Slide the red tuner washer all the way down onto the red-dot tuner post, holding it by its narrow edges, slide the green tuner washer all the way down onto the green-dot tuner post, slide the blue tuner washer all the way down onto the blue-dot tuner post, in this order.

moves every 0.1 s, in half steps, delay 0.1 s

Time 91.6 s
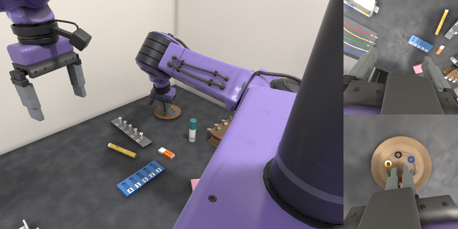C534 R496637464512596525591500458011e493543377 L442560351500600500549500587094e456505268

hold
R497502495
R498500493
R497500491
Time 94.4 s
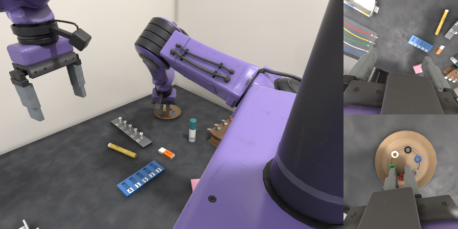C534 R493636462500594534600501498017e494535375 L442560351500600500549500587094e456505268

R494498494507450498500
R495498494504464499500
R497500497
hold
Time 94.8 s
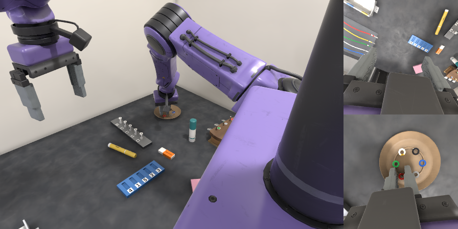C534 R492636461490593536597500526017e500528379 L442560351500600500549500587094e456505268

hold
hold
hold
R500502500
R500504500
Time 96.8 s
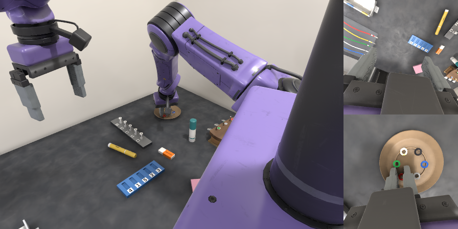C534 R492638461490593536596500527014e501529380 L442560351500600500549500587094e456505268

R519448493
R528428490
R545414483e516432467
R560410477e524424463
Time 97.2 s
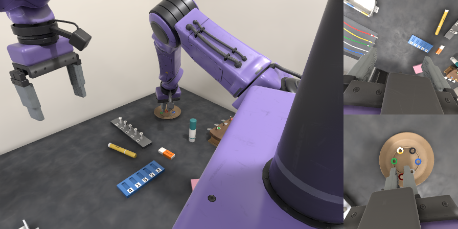C534 R496628460489593536596500527014e503520377 L442560351500600500549500587094e456505268

R579416470
R590428465
R602444463
R611458461
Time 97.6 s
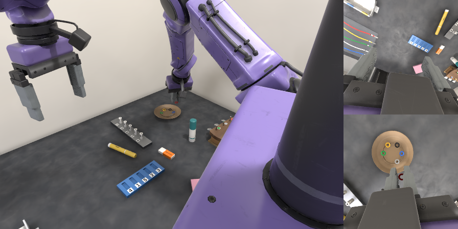C534 R507616455489593536596500527014e507511373 L442560351500600500549500587094e456505268

R616472459
R616484457e576450497
R619494455
R617498455
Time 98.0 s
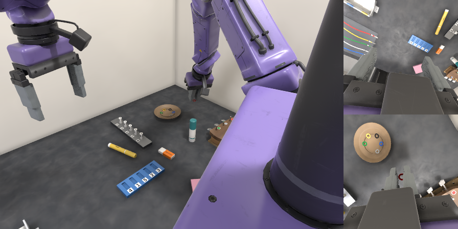C534 R525611449489593536596501528014e520500372 L442560351500600500549500587094e456505268

R619502455
R617504455
R614508458e583480503
R605512459e560490504
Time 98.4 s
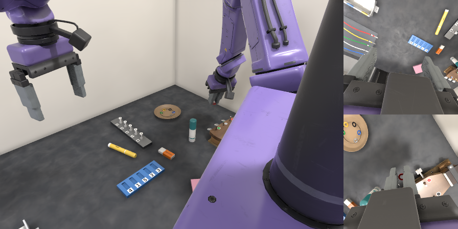C534 R544611442489593536596501528014e536494373 L442560351500600500549500587094e456505268

R584520467e536500511
R560524475e522508517
R533524487e507510517
R517518493e498510514
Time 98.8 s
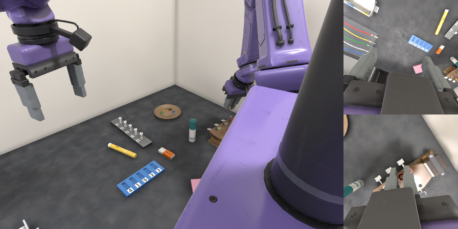C534 R558615436489593536596501528014e545494375 L442560351500600500549500587094e456505268

Re493508508
R502504501501500498500
hold
R500500500
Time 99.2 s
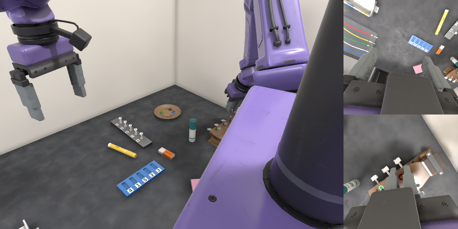C534 R559616436489593536596500528014e544495376 L442560351500600500549500587094e456505268

hold
hold
R499510497
R497520497e504508514
R495528496e502514520
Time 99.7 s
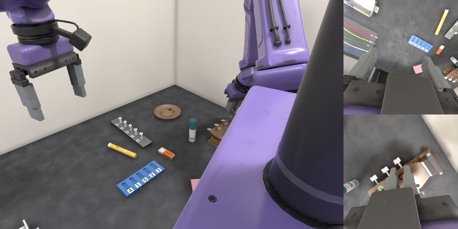C534 R559617436490593536596500528014e544495376 L442560351500600500549500587094e456505268

R497526497e496514520
R499518497
hold
hold
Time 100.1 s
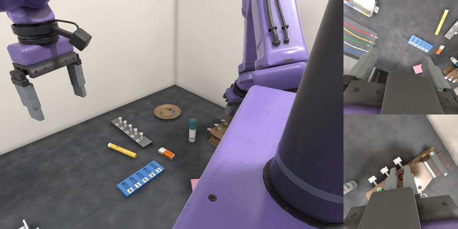C534 R558621436490593536596500528014e544497379 L442560351500600500549500587094e456505268

hold
hold
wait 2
R499500502e487504502
R500502500e480506504
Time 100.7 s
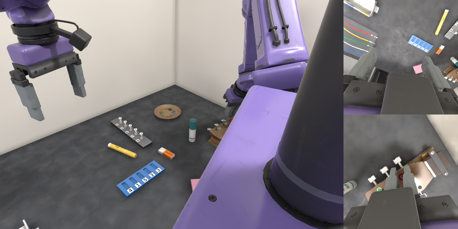C534 R558621435490593536596500528014e545497379 L442560351500600500549500587094e456505268

Re475508505
R500506500
R500506500
R500510500
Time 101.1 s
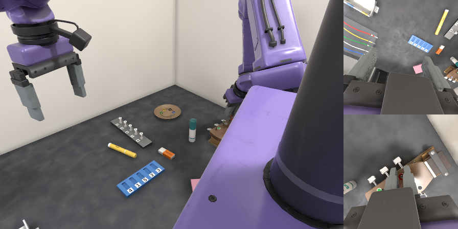C534 R558622436490593536596500528014e542498380 L442560351500600500549500587094e456505268

R500512500
R500514500
R500514500
R500514500
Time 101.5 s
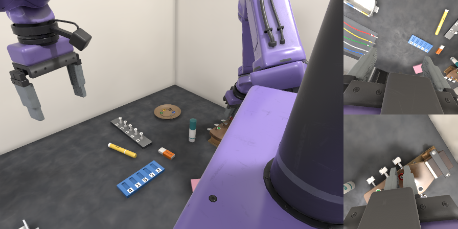C534 R558623436490593536596500528014e542499381 L442560351500600500549500587094e456505268

R500514500
R500514500
R500510500
R500508500
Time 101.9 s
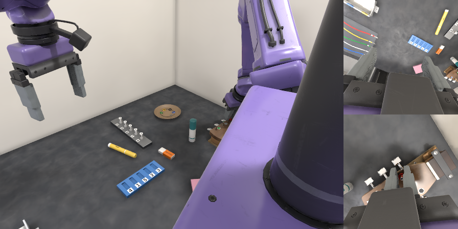C534 R558626436490593536596500528014e543500383 L442560351500600500549500587094e456505268

hold
hold
hold
R501500498500500500504
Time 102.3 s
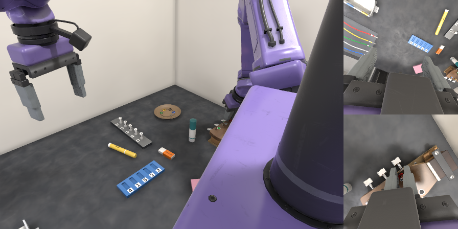C534 R558627436490593536596500528014e543501384 L442560351500600500549500587094e456505268

hold
hold
hold
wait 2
R496478501
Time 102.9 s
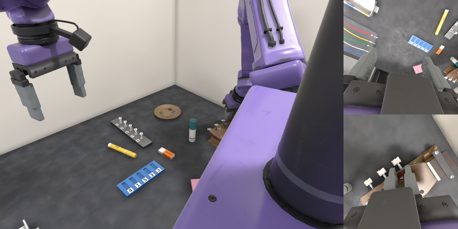C534 R558627436490593536596500528018e543501384 L442560351500600500549500587094e456505268

R488456505498498499500
R471444514495488494500
R454446521493476489493e418492466
R437460526490464484500
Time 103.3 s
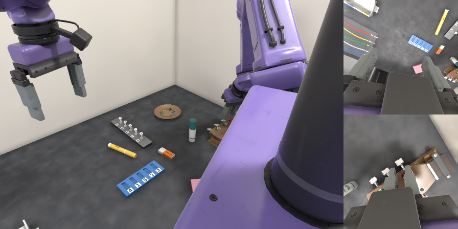C534 R556621437490593535595499530018e541498380 L442560351500600500549500587094e456505268

R430472530487460481500
R425484531485458481500
R425490531485458481500
R425494531487458481500
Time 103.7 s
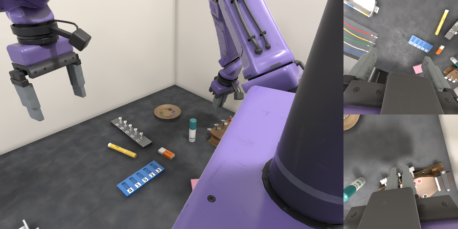C534 R543616442493597525584492553011e522502376 L442560351500600500549500587094e456505268

R425496531487456481500
R425496533487456481500e438544497
R424498535487456481500
R424500535487458481500
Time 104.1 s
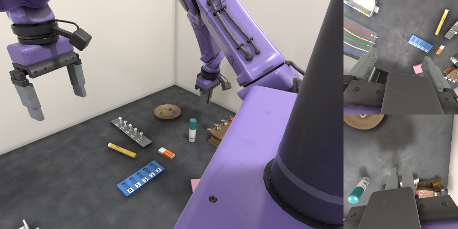C534 R532615448499599517568489573011e512509376 L442560351500600500549500587094e456505268

R425502533489458482500
R425502533489458482500
R427504534489458482500
R427506534487458481500e472554516
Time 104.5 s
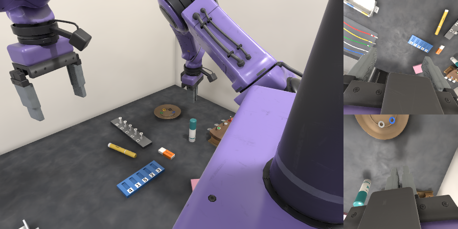C534 R519616453506599510547488587011e506516377 L442560351500600500549500587094e456505268

R427510534487458481500e475558519
R427516534487458481500e480564523
R429522534487458481500e488566526
R433528534487458481500e494572532
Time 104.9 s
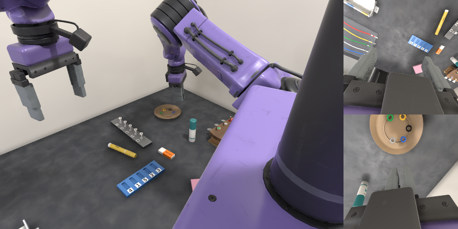C534 R509617458514599506527491596011e503523380 L442560351500600500549500587094e456505268

R436536530489456482500e496576534
R444548526489456482500e499584535
R451558522488458484500e503592530
R465564518491470489500
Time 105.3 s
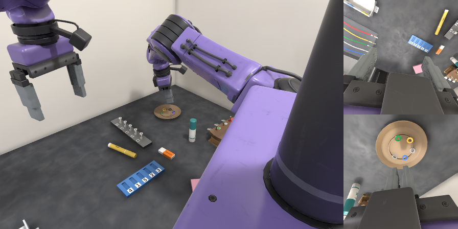C534 R498625463525597503499497600011e502539386 L442560351500600500549500587094e456505268

R475564513494482494500
R485550508499492497500
R492532504
R497516501
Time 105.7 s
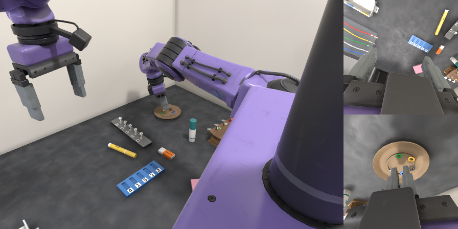C534 R495633465528596502491501600011e504549389 L442560351500600500549500587094e456505268

hold
hold
R500500500
hold
hold
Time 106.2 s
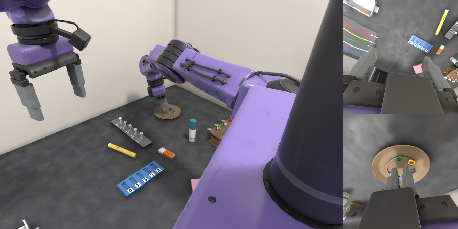C534 R495634465528596503491500600011e504551390 L442560351500600500549500587094e456505268

R500500500
R501506498
R503510499
R503514499
R500516500
R500514500
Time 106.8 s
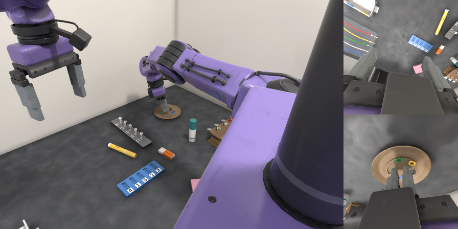C534 R495636465528596503491500600011e504551390 L442560351500600500549500587094e456505268

R498510499
R498506499
R494504498
R492502500
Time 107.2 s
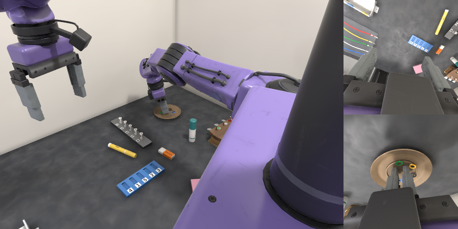C534 R495638465528596503491500600011e504553390 L442560351500600500549500587094e456505268

R492500500
R492500500
hold
R494500498
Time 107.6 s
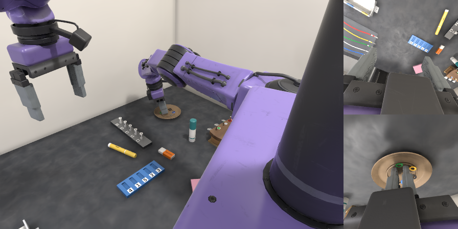C534 R493638465528596503491500600011e504554390 L442560351500600500549500587094e456505268

hold
hold
hold
hold
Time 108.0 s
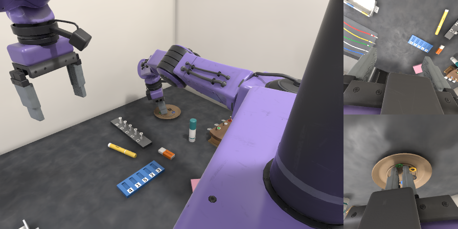C534 R493638465528596503491500600011e504554390 L442560351500600500549500587094e456505268

hold
hold
hold
R502498501
hold
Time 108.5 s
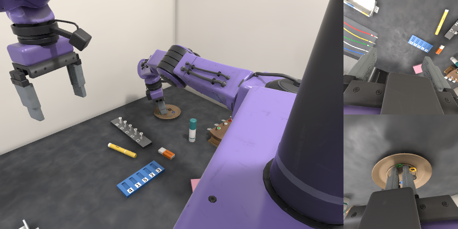C534 R493638465528596503491500600011e504554390 L442560351500600500549500587094e456505268

hold
R502498501
R503498499
R504494499
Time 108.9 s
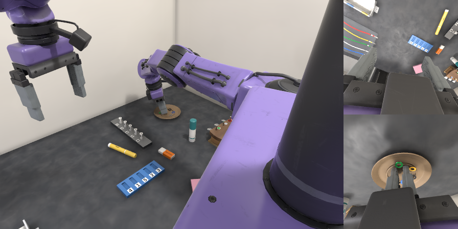C534 R493638465527596503491500600011e504554390 L442560351500600500549500587094e456505268

R503490499499502502500
R497490501503512509500
R493494502506522521506
R491498501510530528500
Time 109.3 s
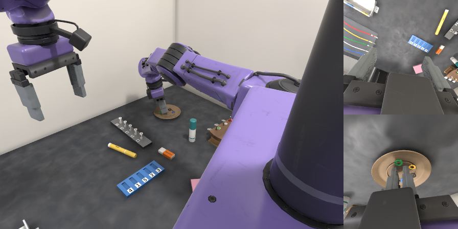C534 R493637465526596502492500600011e504552390 L442560351500600500549500587094e456505268

R489500501511534533500
R489500501513536533500
R489502501513536533500
R489500501511536533500
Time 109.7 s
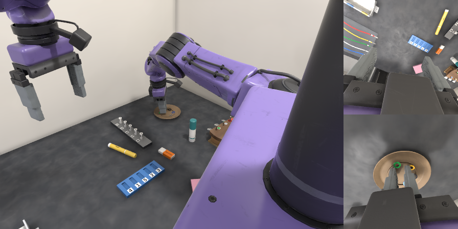C534 R492637466511599505511494599017e504546389 L442560351500600500549500587094e456505268

R489498501511534533500e504462495
R489494503511534533500e506462495
R489494503513534533500e508460496
R489494503513536533500e511460497
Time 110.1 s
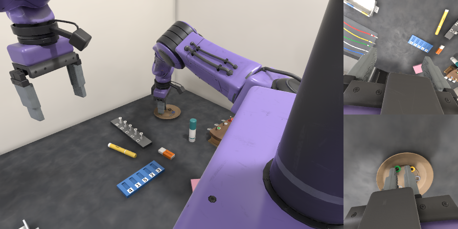C534 R490637466492599512534492594017e505537388 L442560351500600500549500587094e456505268

R489496501511536533500
R489496501511536533500
R489496501511536533500
R491498501511536533500
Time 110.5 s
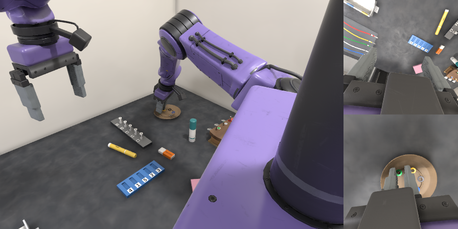C534 R488636466477595521553494584017e508531389 L442560351500600500549500587094e456505268

R491498501511534533500
R494498500507524523500
R496498499
hold
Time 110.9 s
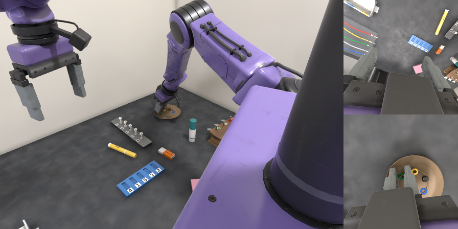C534 R486636467466589531568500574017e514527391 L442560351500600500549500587094e456505268

hold
hold
hold
R500502500
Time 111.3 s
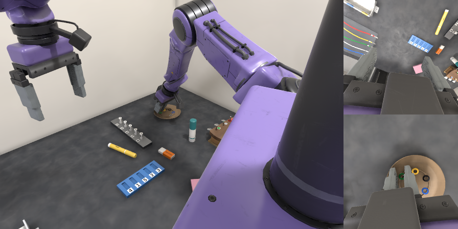C534 R486636466466588532568500573017e514527391 L442560351500600500549500587094e456505268

R498504499500498500500
R498508499
R498508499
R500508500
R500506500
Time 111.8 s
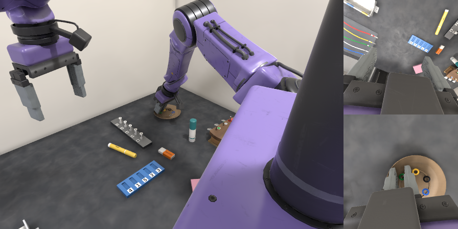C534 R486637466466588532568500574017e514527391 L442560351500600500549500587094e456505268

hold
hold
hold
R500500500500500500495
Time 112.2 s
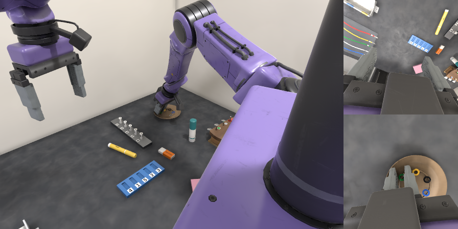C534 R486637467466588532568500574017e515528392 L442560351500600500549500587094e456505268

hold
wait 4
R503486497
R506472494
R514448488e505454478
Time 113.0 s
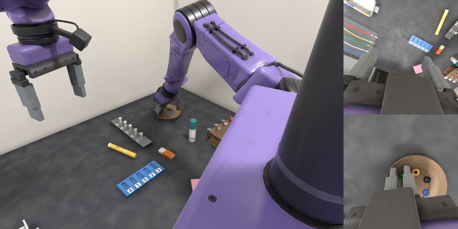C534 R486637466466588532568500574014e515527391 L442560351500600500549500587094e456505268

R524430478e509438471
R538418466e520422464
R552416453e532412458
R568426442e545412457
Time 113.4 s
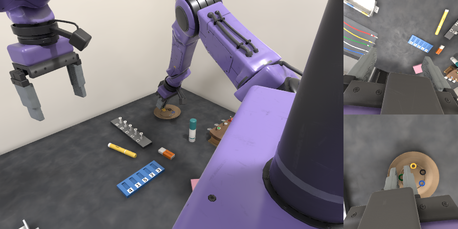C534 R490626463465588532568500574014e518515386 L442560351500600500549500587094e456505268

R582440433e555416458
R588458427e562424463
R593472422e569434467
R594484420e574444471
